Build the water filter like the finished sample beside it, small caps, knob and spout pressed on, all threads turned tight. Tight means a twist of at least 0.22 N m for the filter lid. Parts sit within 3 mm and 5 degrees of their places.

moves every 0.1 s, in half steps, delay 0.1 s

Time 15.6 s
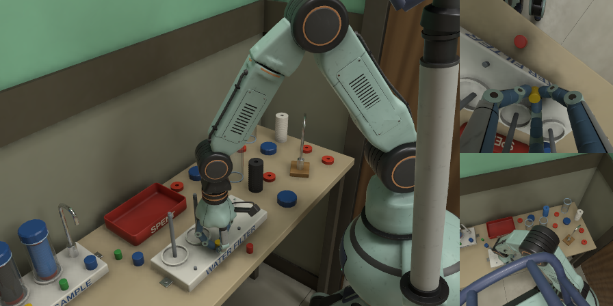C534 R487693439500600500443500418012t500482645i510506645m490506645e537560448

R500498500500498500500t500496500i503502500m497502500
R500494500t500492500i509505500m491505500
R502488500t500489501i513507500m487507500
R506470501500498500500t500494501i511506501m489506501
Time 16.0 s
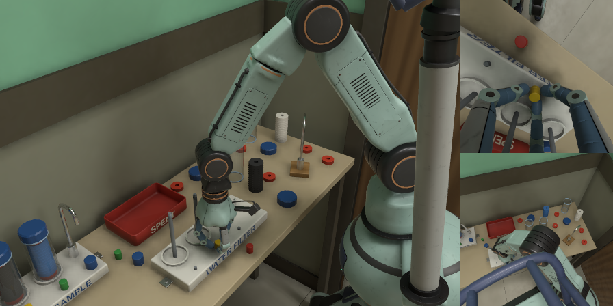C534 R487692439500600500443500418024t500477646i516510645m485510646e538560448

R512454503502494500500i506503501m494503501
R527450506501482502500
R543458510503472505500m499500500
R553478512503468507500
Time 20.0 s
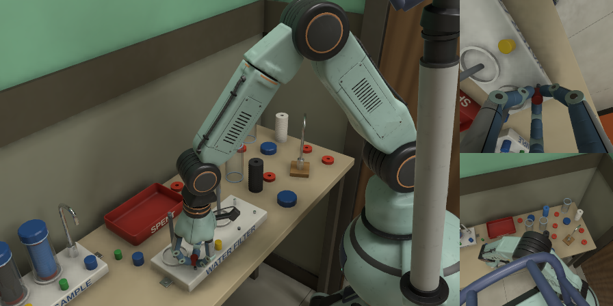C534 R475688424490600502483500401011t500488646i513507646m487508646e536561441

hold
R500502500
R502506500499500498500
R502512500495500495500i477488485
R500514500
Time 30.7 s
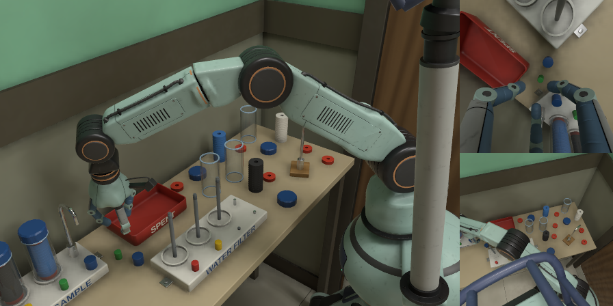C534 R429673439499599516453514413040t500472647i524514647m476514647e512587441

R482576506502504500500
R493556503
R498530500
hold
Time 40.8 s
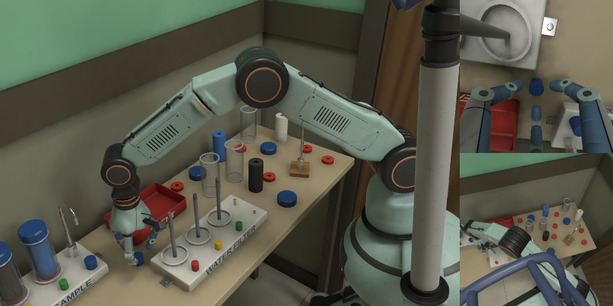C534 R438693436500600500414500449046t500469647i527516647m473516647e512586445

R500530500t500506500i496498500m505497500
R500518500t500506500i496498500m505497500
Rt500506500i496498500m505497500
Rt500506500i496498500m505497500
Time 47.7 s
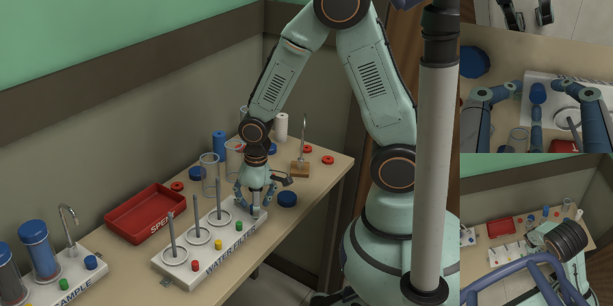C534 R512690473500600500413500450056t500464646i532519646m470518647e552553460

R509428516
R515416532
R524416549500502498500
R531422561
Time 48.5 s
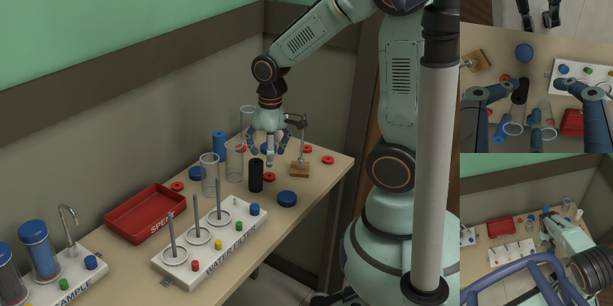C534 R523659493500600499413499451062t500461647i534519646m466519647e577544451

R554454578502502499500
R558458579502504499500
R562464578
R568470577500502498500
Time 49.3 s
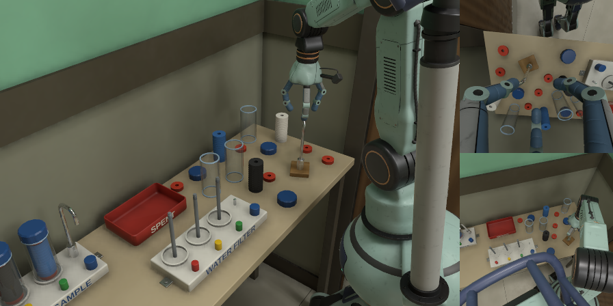C534 R550644525499600499411499454062t500461647i534519646m466519647e577545451

R583516566502504499500
R582532562
R576552554501502496500
R564572542
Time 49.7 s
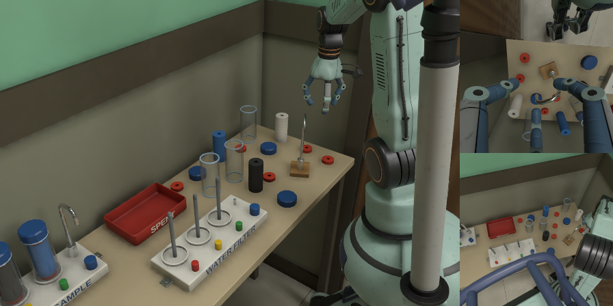C534 R568648539499600500410499456062t500461647i534519646m466519647e575546460

R545590527500502498500
R527602516
R513606507
R504608501
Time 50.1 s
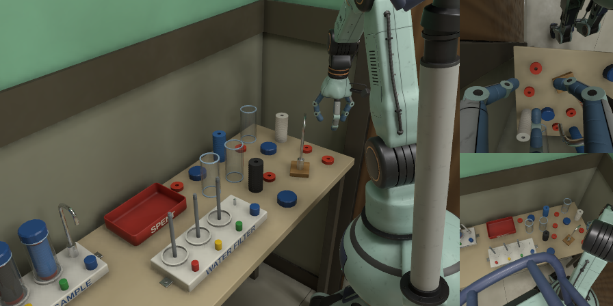C534 R576667544500600500410500457062t500461647i534519646m466519647e575549476

R500604498
R500594498
R500576498
R500554500
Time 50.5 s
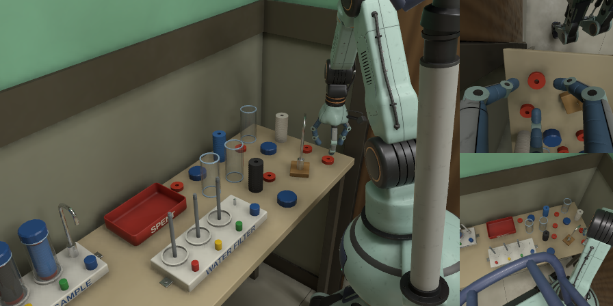C534 R576689544500600500410500457062t500461647i534519646m466519647e573556491

R500528500
hold
hold
hold
R500502500t500505500i496498500m504498500
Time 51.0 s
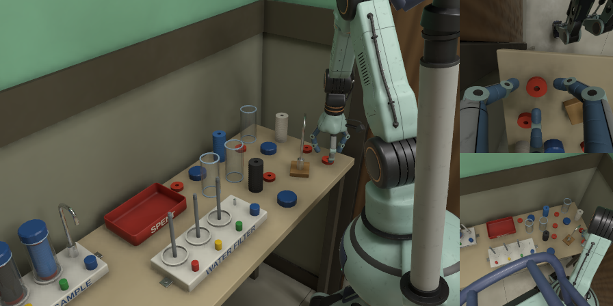C534 R576694544500600500410500457062t500461647i534519646m466519647e572559497

R500506500
R500510500t500501500i499500500m501500500
R498510500t500506498i493496498m508496498
R498510500t500501500i500499500m501500500
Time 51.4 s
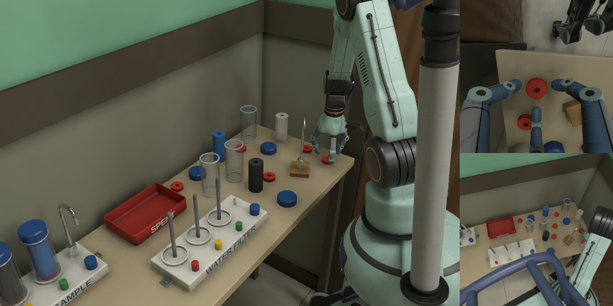C534 R576695545500600500410500457055t500465647i531518646m469518647e572560497

R500510500t500508499i491495498m509495498
R500510500t500499501i501501501m498501501
R500510500
R500510500t500496501
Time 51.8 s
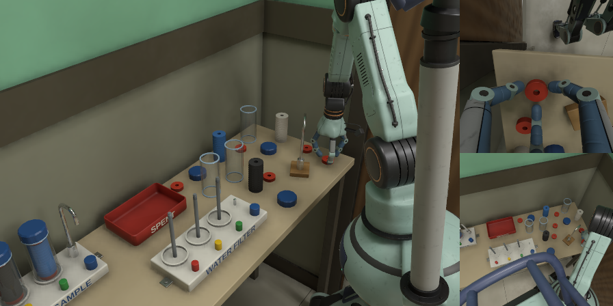C534 R576698544500600500410500457045t500469646i526515646m474515646e572561499

R500508500
R500508500
R500506500i501500500
R500506500
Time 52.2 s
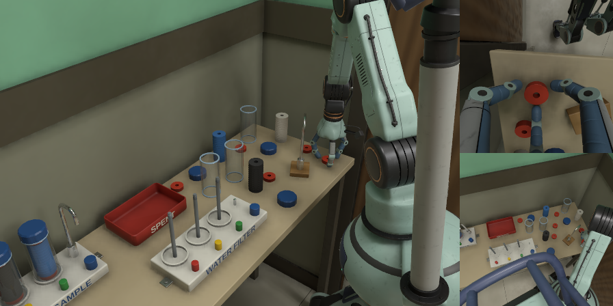C534 R576700544500600500410500457051t500466647i529517646m471517647e571562501

hold
R500500500
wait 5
Rt500506500i496498500m504497500
hold
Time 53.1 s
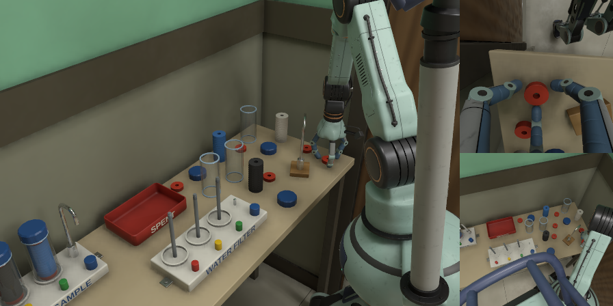C534 R576700545500600500410500457051t500466647i529517646m471517646e571562501

hold
Rt500506500i496498500m504498500
Rt500505500i496498500m504498500
Rt500505500i496498500m504498500
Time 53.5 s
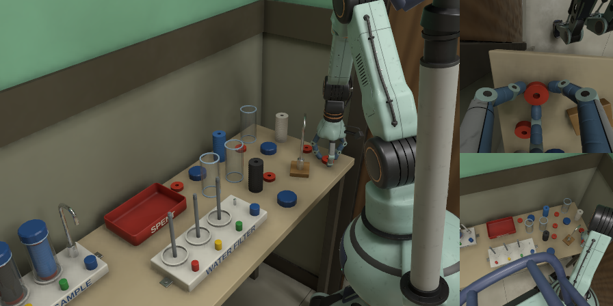C534 R576700545500600500410500457039t500474647i525514646m475514646e571562501

Rt500506500i496498500m504498500
Rt500502499i498499499m502499499
Rt500505498i494496498m506496498
Rt500505497i493495497m507495497
Rm507496497
hold
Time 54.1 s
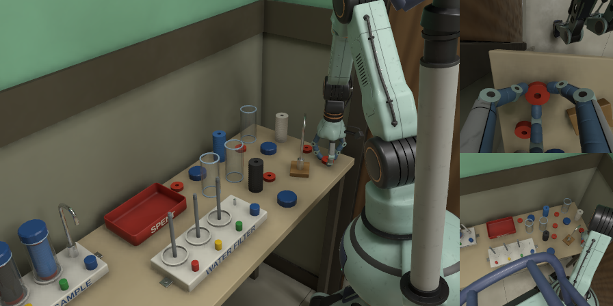C534 R576700545500600500410500457034t500477647i523513646m478513646e571562501

hold
R500474500
R500446500
R500420500
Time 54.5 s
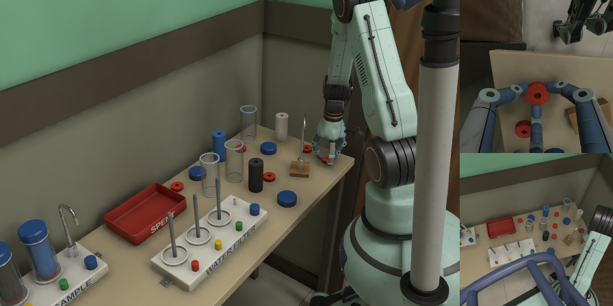C534 R576698545500600500410500457034t500477646i523513646m478513646e572561499

R500404500
R500396500
R500394500
R498394500
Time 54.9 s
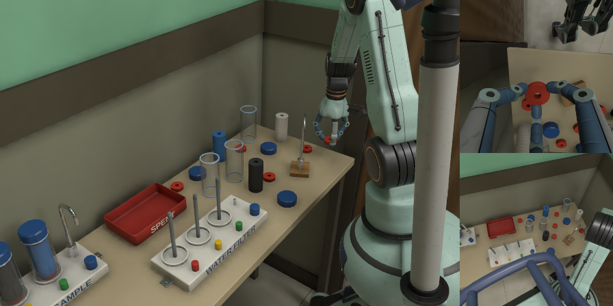C534 R576675544500600501410500457034t500477646i523513646m478513646e574551480

R493396496
R479402485
R464408471
R447424455
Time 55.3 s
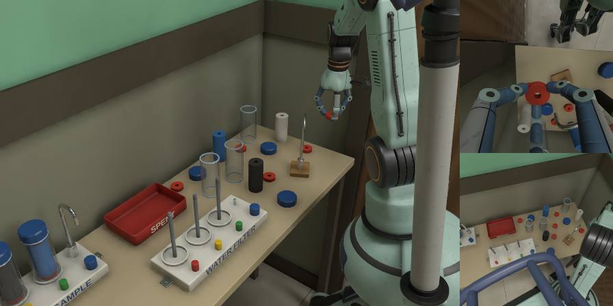C534 R573653542500600501410500457034t500477646i523513646m478513646e575546464

R435440444
R426456438
R423468435500500502500
R421480433
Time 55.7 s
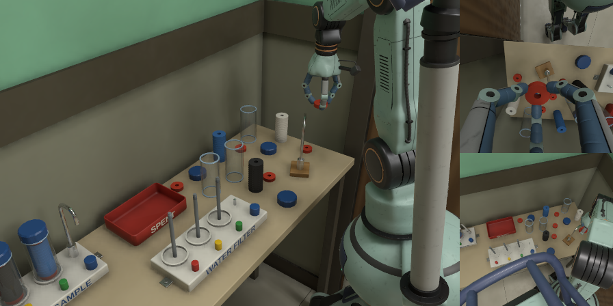C534 R561641531501600501410501457034t500477646i523513646m478513646e576545453

R418488430
R418494430
R416498429i493497497m505497498
R416504429
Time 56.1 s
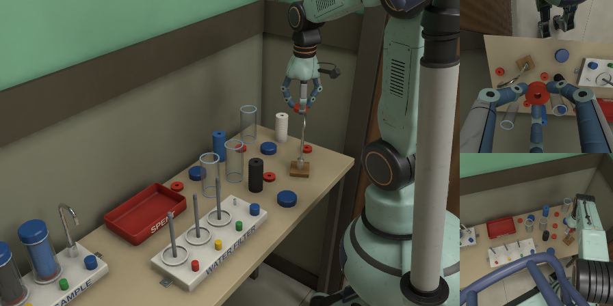C534 R544638516501600501410501457034t500477646i523513646m478513646e581544444

R418508430
R418510430
R418514430
R418518430
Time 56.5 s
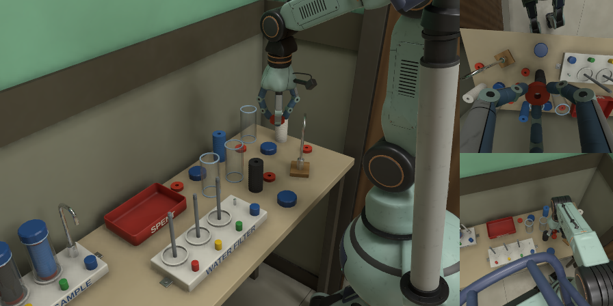C534 R526638501501600501410501457034t500477646i522513646m478513646e584544445

R418520430
R416522429
R418526430
R420528430
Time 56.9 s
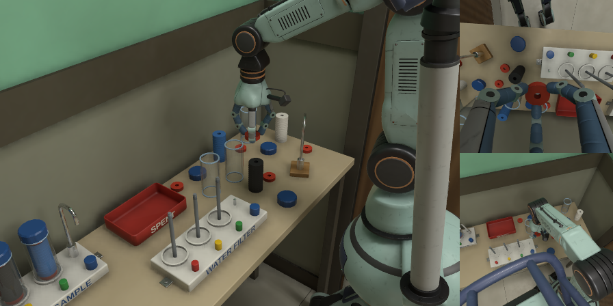C534 R507643484501600501410501457034t500477646i522513646m478513646e577545452

R422532431
R428536438
R442538450
R466540470
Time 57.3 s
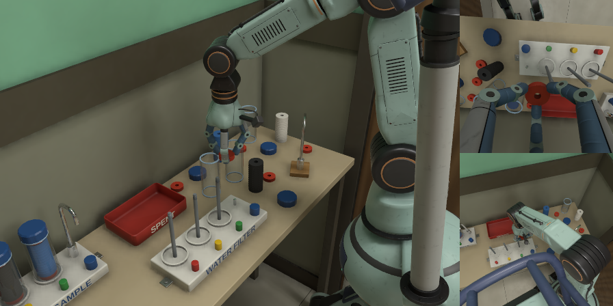C534 R493648472501600501410501457034t500477646i522513646m478513646e568547454

R487540487
R497526497
hold
hold
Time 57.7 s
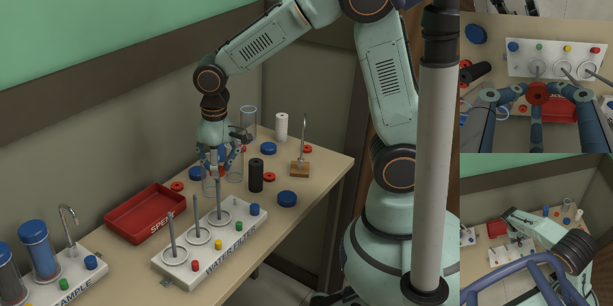C534 R488655468501600500410501457034t500477646i522513646m478513646e561548455

hold
R500504500
R500508498
R500512498
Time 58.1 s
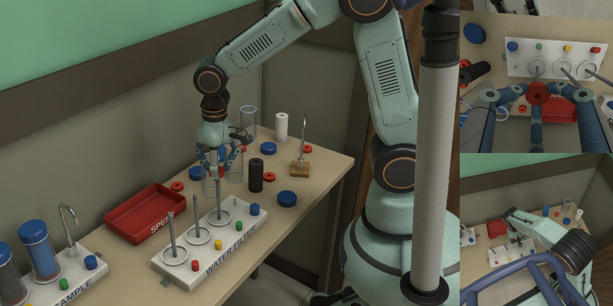C534 R488656468500600500410500457034t500477646i522513646m478513646e561549455

R500512500
R500510500
R500510500
hold
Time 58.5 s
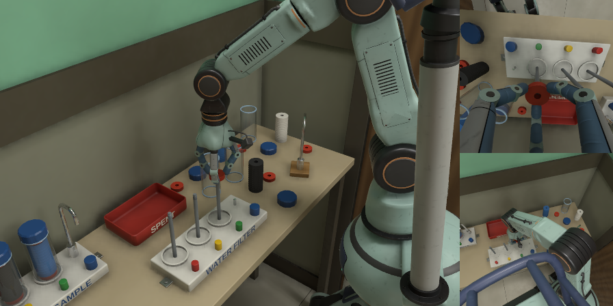C534 R488658467500600500410500457034t500477646i522513646m478513646e560549455

hold
hold
R500520500
R500542500
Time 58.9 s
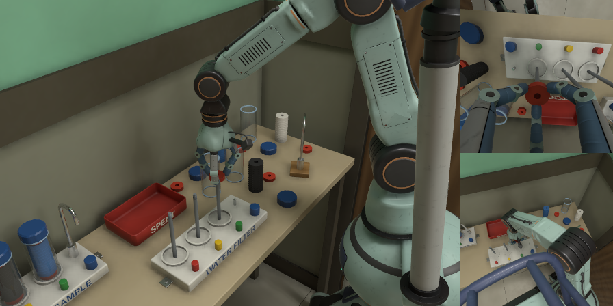C534 R488659467500600500410500457034t500477646i522513646m478513646e559549455

R500560500
R502570499
R502574499
R500568500
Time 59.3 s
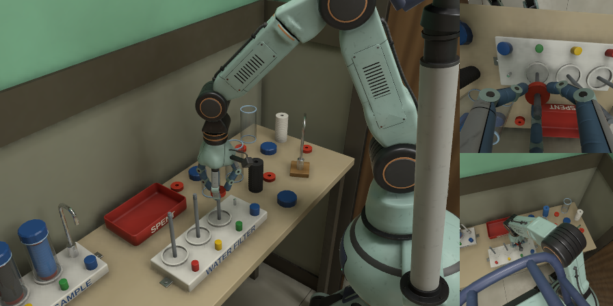C534 R488673467501600500410501457034t500477646i522513646m478513646e553552457

R500550500
R500534500
R500518500
hold
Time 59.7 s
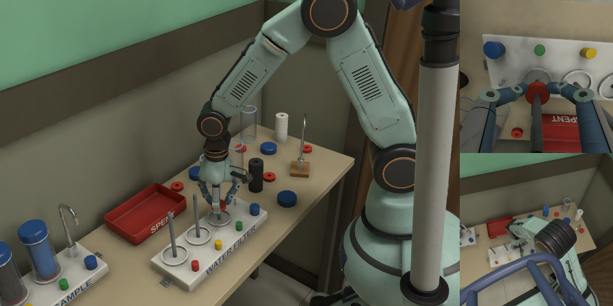C534 R488683467500600500410501457034t500477646i522513646m478513646e545556458

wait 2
Rt500502499i497498499m503499499
R500500500500502500500t500501500i499500500m501500500
R500500500500500500500t500498500i502501500m498501500
Rt500496500i504502500m496502500
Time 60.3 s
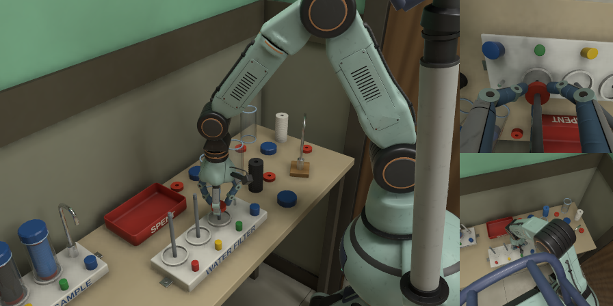C534 R488683467500600500409500458035t500477646i523514646m477513646e545556458

R500496500t500487500i509505500m490505500
R500488500t500485500i511506500m489506500
R500468500t500489500i507504500m493504500
R502444500
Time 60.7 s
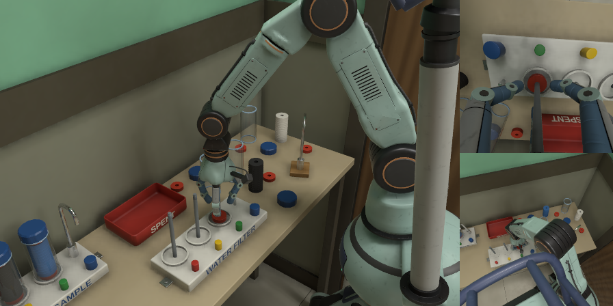C534 R488682467500600500410500457053t500466647i530518646m470517646e545556458

R503420503
R506402510
R515398524500498500500
R528406539
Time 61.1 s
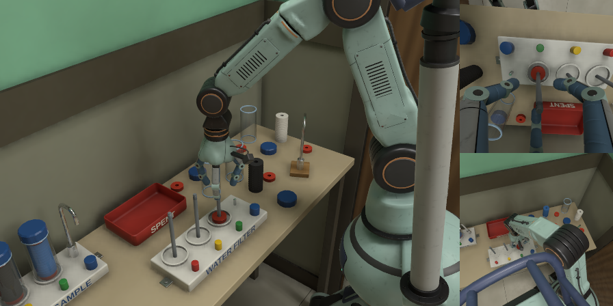C534 R489666468500600500410500457061t500461647i533520646m467519646e556550456

R541418553500498500500
R549426565500496498500
R555440574500496498500
R559450581500496498500
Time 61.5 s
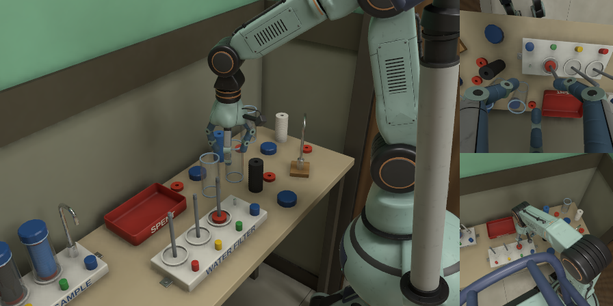C534 R497647479499600500411500455061t500461647i533520646m467519646e571546454

R561462582500496498500
R563470584500496498500
R566476589502496499500
R568482590502496499500
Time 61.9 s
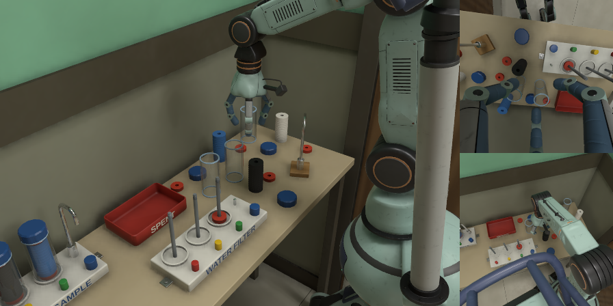C534 R510638496499600499412499452061t500461647i533520646m467519646e578544451

R568488588500496498500
R569494592500494498500
R567500591
R567504591502496499500
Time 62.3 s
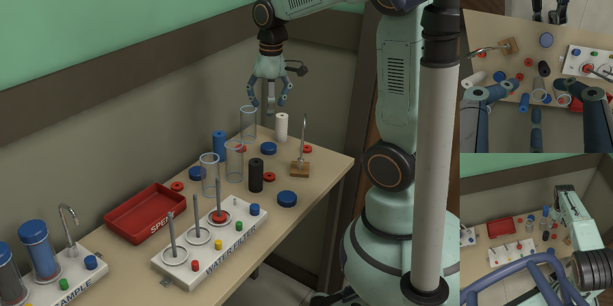C534 R525634515499600499414499449061t500461647i533520646m467519646e577545452

R568508590502496499500
R570516590502496499500
R567522591502496499500
R568528590500494498500
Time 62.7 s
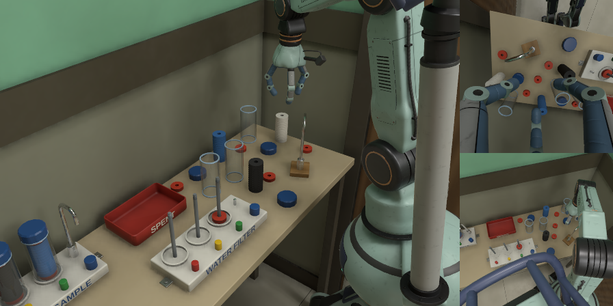C534 R539635534499600500416499447061t500461647i533520646m467519646e573546459

R566538587
R563548584502496499500
R557562575502496499500
R549576563
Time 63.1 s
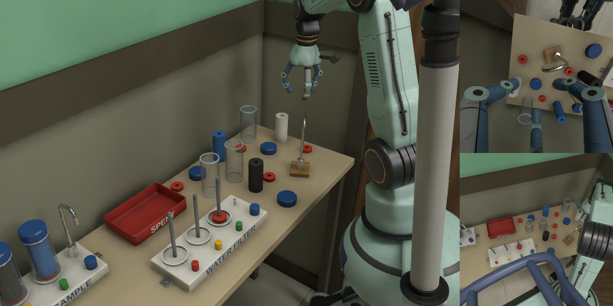C534 R555644555499600500418499443061t500461647i533520646m467519646e571551478

R531594542502498500500
R515606522
R506612508
R500614500
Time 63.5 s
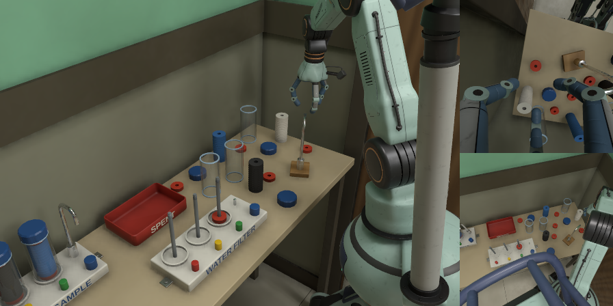C534 R561661563499600500418499442061t500461647i533520646m467519646e570555488

R499610498
R500600498
R500582498
R500560500
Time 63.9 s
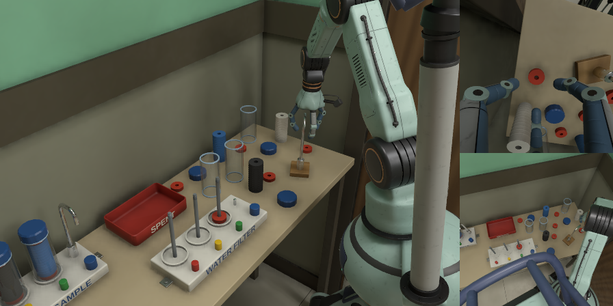C534 R561685563499600500418499442061t500461647i533520646m467519646e567563500

R500530500
hold
R500500498
hold
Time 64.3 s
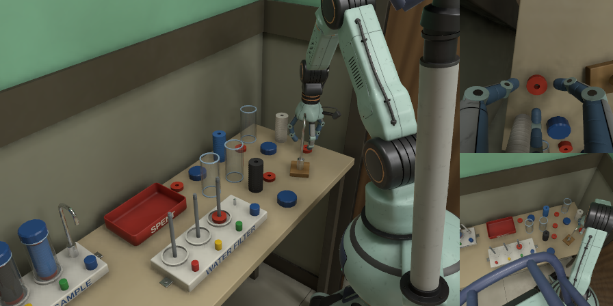C534 R561693563499600500418499442061t500461647i533520646m467519646e566566504

R500502500t500505500i496497500m504498500
R500516500499500498500
R500530498t500505500m504498500
R500532498t500505500i496498500m504498500
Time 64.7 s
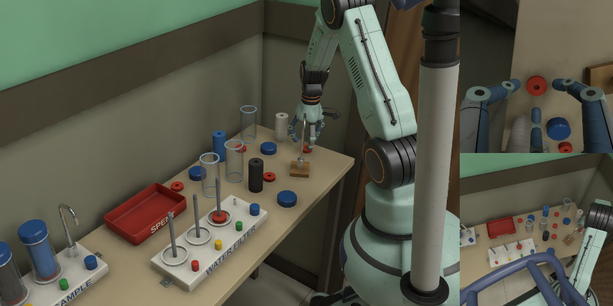C534 R561694562500600500418500442055t500464646i531518646m469518646e566567505

R500526500t500505500i496498500m504498500
R500514500t500505500m504498500
R500504500t500505500i496498500m504498500
Rt500505500i496498500m503498500
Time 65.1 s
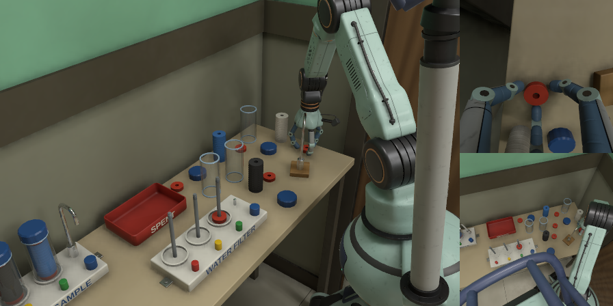C534 R561700562500600499418500442045t500470646i527516646m473516646e565570508

Rt500505500m503498500
Rt500505500i496498500m503498500
Rt500505500i496498500m503498500
R500496500t500499500i499499500m503498500
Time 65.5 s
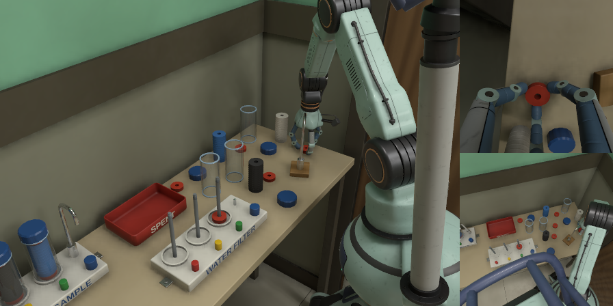C534 R561700562500600500418500442036t500476647i523514646m476514646e565570508

R500476500t500502499i497498499m503498499
R500448502t500505497i493496497m507496497
R500420500t500506498i495497498m505497498
R500402500t500504499m503498499
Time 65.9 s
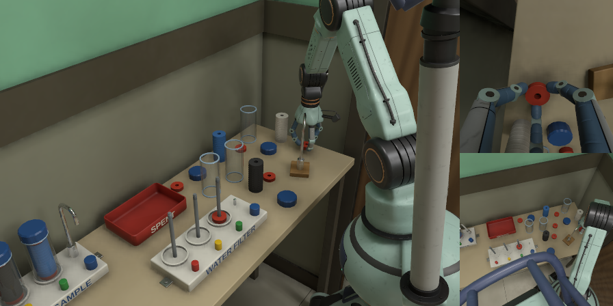C534 R561694562500600500418500442034t500476646i522513646m477513646e566567505

R500394500m503498499
R500394502i495497498m504498499
R500390502t500505498m505497498
R498392500i494496498m506497498
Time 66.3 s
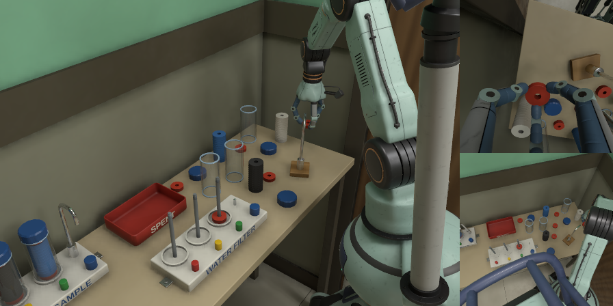C534 R561672562500600500418500442034t500477646i522513646m477513646e569558493

R490400490
R481412475
R463428455500504500500
R447444434500506500500
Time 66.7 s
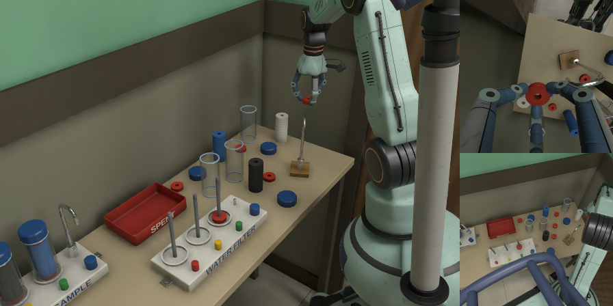C534 R559650560500600500418500442034t500477646i522513646m477513646e571552481

R438462420498506500500
R437474418498504500500
R435484415498504500500
R434488413500506502500
